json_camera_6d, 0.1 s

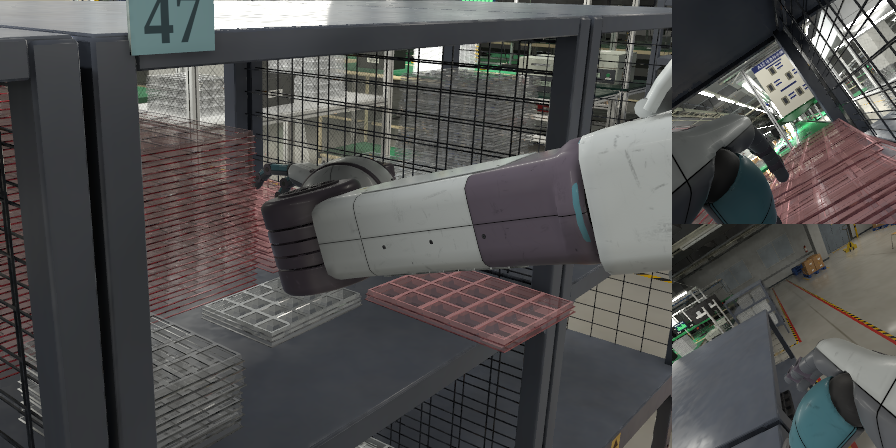R 401 -409 1109, -43 27 86, 89 -3 45, 119, tips 21 -14 152, 30 130 154, 6 130 155. L -91 -16 1491, -48 61 64, 55 77 -32, 110, tips 17 12 152, 27 -90 154, 6 -147 152. Camera 1363, 2 -96 -30
{"right": {"position": [0.401, -0.409, 1.109], "rotation": [-0.145, -0.962, 0.230, 0.892, -0.027, 0.452], "gripper": 0.119, "thumb": [0.021, -0.014, 0.152], "index": [0.030, 0.130, 0.154], "middle": [0.006, 0.130, 0.155]}, "left": {"position": [-0.091, -0.016, 1.491], "rotation": [0.685, -0.201, 0.701, 0.553, 0.770, -0.319], "gripper": 0.110, "thumb": [0.017, 0.012, 0.152], "index": [0.027, -0.090, 0.154], "middle": [0.006, -0.147, 0.152]}}

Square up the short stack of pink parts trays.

{"right": {"position": [0.401, -0.409, 1.109], "rotation": [-0.146, -0.962, 0.230, 0.892, -0.027, 0.452], "gripper": 0.119, "thumb": [0.021, -0.014, 0.152], "index": [0.030, 0.130, 0.154], "middle": [0.006, 0.130, 0.155]}, "left": {"position": [-0.093, -0.012, 1.494], "rotation": [0.685, -0.205, 0.699, 0.554, 0.770, -0.317], "gripper": 0.110, "thumb": [0.017, 0.012, 0.152], "index": [0.027, -0.090, 0.155], "middle": [0.006, -0.147, 0.152]}}
